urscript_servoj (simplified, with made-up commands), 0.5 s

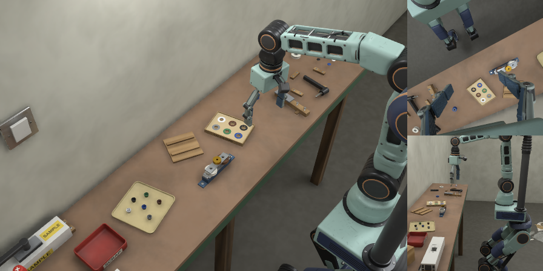R joints -11 0 -3 105 0 76 16, 406 50 210, 0 0 -100, 15 99 0, 120. Torso joints 258. Base. Camera -153 900 1186, 47 -49 -73, -72 -69 0
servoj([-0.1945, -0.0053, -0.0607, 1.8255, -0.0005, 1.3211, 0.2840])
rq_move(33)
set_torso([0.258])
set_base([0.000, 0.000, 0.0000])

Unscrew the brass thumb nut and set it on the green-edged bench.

servoj([-0.2773, 0.1064, -0.0176, 1.7773, 0.0031, 1.2543, 1.3733])
rq_move(163)
